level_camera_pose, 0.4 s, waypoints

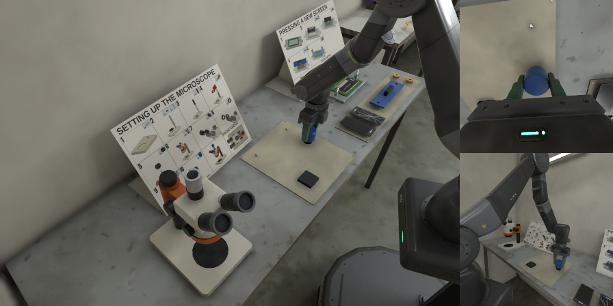R 259 742 808, 0 100 0, 69 0 73, 47. Base. Camera 1564, -2 72 70, 100 3 0
R565685452500600500569500573047 B500500500

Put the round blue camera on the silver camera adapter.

R563676450500600499568500573037
